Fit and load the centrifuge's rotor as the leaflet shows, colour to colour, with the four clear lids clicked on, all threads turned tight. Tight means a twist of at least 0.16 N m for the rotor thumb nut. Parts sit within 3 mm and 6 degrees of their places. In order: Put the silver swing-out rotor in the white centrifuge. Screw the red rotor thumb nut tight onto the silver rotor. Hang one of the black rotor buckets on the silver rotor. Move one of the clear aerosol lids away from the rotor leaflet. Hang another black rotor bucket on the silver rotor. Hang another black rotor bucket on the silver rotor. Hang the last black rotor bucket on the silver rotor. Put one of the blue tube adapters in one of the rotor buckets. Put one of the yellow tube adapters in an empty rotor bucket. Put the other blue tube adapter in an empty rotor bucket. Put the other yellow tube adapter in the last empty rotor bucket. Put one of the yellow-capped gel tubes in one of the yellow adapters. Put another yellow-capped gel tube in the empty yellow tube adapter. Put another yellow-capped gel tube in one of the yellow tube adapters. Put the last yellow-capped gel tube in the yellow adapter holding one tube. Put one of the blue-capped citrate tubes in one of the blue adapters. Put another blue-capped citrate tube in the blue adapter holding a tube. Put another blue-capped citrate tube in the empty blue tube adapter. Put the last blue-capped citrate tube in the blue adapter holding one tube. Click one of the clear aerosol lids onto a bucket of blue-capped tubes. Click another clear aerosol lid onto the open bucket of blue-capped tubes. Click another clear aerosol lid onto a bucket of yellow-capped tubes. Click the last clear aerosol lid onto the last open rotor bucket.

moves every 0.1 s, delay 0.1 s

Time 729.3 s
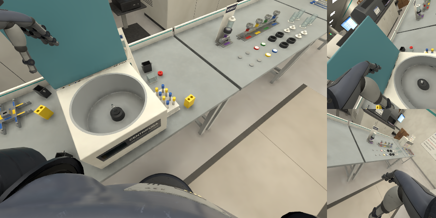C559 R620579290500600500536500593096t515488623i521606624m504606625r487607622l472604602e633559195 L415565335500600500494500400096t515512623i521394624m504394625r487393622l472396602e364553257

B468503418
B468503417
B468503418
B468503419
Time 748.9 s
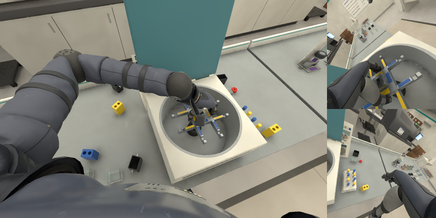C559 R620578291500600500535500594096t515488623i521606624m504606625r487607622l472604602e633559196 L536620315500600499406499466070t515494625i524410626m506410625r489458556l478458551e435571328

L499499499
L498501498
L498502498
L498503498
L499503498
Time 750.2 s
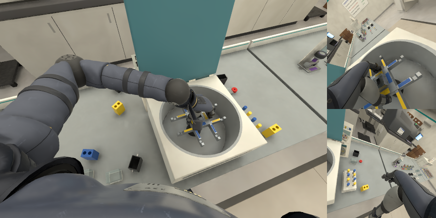C559 R620578291500600500535500594096t515488623i521606624m504606625r487607622l472604602e633559196 L535626314500600499406499467070t515494625i524410626m506410625r489458556l478458551e434574326

L500503499
L500503500
L500503500
L500503500
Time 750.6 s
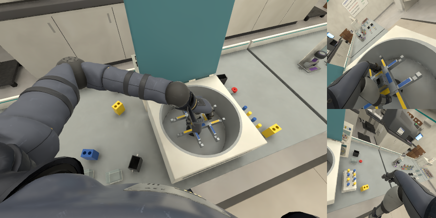C559 R620578291500600500535500594096t515488623i521606624m504606625r487607622l472604602e633559196 L535628314499600500406499467070t515494625i524410626m506410625r489458556l478458551e434576326

L500504499
L499504500
L499503500
L499503500
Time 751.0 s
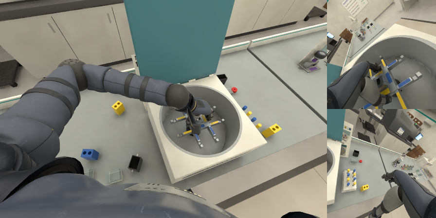C559 R620578291500600500535500594096t515488623i521606624m504606625r487607622l472604602e633559196 L535631314499600500406499467070t515494625i524410626m506410625r489458556l478458551e434577326

L500504500
L500504500
L499503500
L499503500
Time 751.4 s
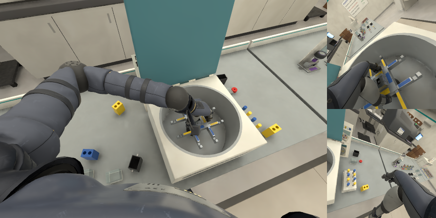C559 R620578291500600500535500594096t515488623i521606624m504606625r487607622l472604602e633559196 L535633314499600500406499467070t515495625i524410626m506410625r489458556l478458551e434579325

L499504500
L500504500
L500504500
L500503500
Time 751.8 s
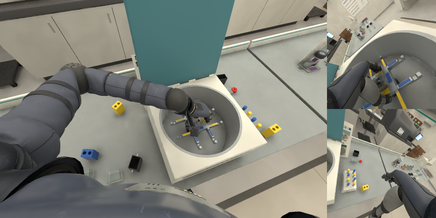C559 R620578291500600500535500594096t515488623i521606624m504606625r487607622l472604602e633559196 L535635314499600500406499467070t515494625i524410626m506410625r489458556l478458551e434580325

L499503500
L499503500
L499503500
L499502500
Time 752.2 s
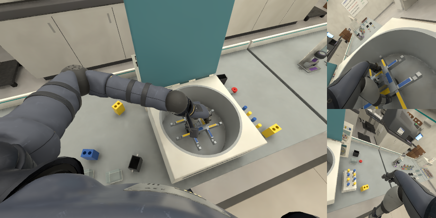C559 R620578291500600500535500594096t515488623i521606624m504606625r487607622l472604602e633559196 L535637314500600500406500467070t515494625i524410626m506410625r489458556l478458551e434581324

hold
L500498500
hold
hold
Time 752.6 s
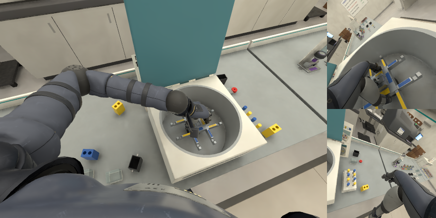C559 R620579291500600500535500594096t515488623i521606624m504606625r487607622l472604602e633559196 L535637314499600500406499467070t515495625i524410626m506410625r489458556l478458551e434581324

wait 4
Ri501500500r500492501l500499501
Ri502500500m501500500r500462496l502480507
Rm502500500r502438471l505448498
Ri502500500m502500500r502448450l507438471
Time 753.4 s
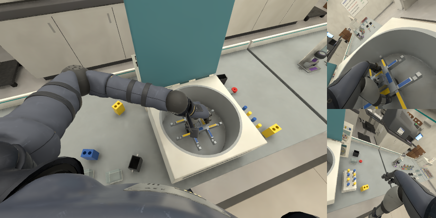C559 R620578291500600500535500594096t515488623i522605624m504606625r487592623l472599605e633559196 L535637314499600500406499467070t515494625i524410626m506410625r489458556l478458551e434581324

Rr503476452l505461452
Rr501496474l502488463
Rl500501484
Rr500500498
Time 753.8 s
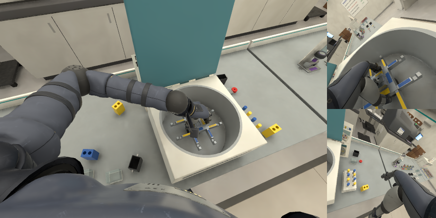C559 R620578291500600500535500594096t515488623i524605624m506606625r490540569l479538565e633559196 L535637314499600500406499467070t515494625i524410626m506410625r489458556l478458551e434581324

Rr500500499l501500498
R498500501501500502500l500500498
R495500503501500504500
R491501505502501507500
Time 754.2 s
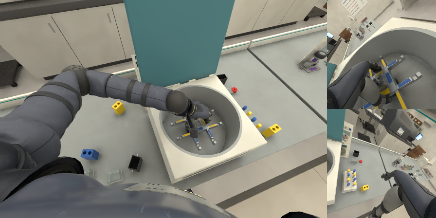C559 R619578291499600500535500594096t515488623i524605624m506606625r490540566l479539560e633559196 L535637314499600500406499467070t515494625i524410626m506410625r489458556l478458551e434581324

R488501508503501510500
R485501510504501514500 L499498500
R482500512505502517500e500495500
R480498513506503520500e500496497
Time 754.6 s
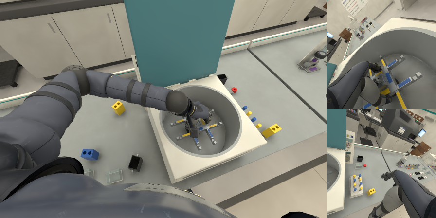C559 R614579295484599505536502593096t515488623i524605624m506606625r490540566l478539560e633558196 L535637314499600500406499467070t515494625i524410626m506410625r489458556l478458551e434581324

R478495515506505524500e500495500
R478491517506506527500e501496499
R479488519507508530500e500495500
R481485520506510534500e501496499
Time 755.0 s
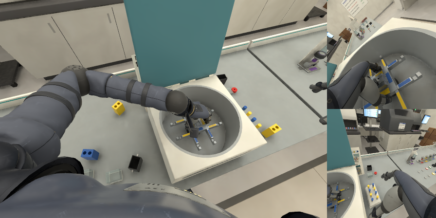C559 R604576302452586515541507591096t515488623i524605624m506606625r490540566l478539560e633556196 L535637314499600500406499467070t515494625i524410626m506410625r489458556l478458551e434581324

R486480522506512537500e500496501
R493476523505515539500e501496501
R502473525505518541500e501494501
R512474526504520544500e501495501
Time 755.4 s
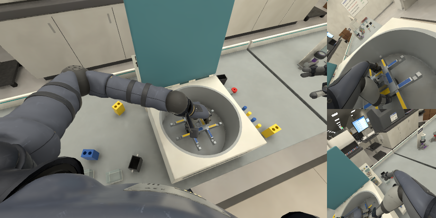C559 R596567312419547533549524584096t515488623i524605624m506606625r490540566l478539560e634554197 L535638314499600500406499467070t515494625i524410626m506410625r489458556l478458551e434581324

R525474527504523547500e502493502
R536477526502525550500
R535481523498523554500
R525485519494517558500
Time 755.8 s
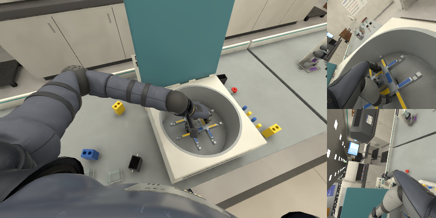C559 R606553325423486563546556569096t515488623i524605624m506606625r490540566l478539560e634552198 L535637314499600500406499467070t515494625i524410626m506410625r489458556l478458551e434581324

R516491517491511560500
R512496516489508561500
R511503515488508561500
R509510515487508562500
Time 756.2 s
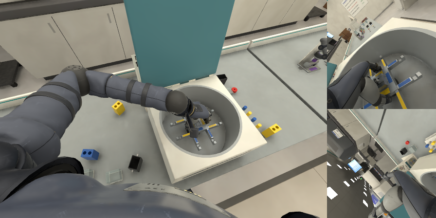C559 R617547334472446579492584554096t515488623i524605624m506606625r490540566l478539560e636551203 L535637314499600500406499467070t515494625i524410626m506410625r489458556l478458551e434581324

R508516514486508562500
R507518512486508560500
R508516510487510557500
R511509509489514555500
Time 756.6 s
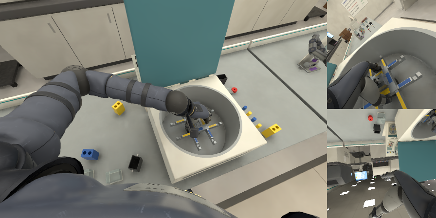C559 R624554341529465589429555544096t515488623i524605624m506606625r490540566l478539560e637550208 L535637314499600500406499467070t515494625i524410626m506410625r489458556l478458551e434581324

R512502508490518553500
R508501505490519552500
R503508501489519552500
R503518497487521549500
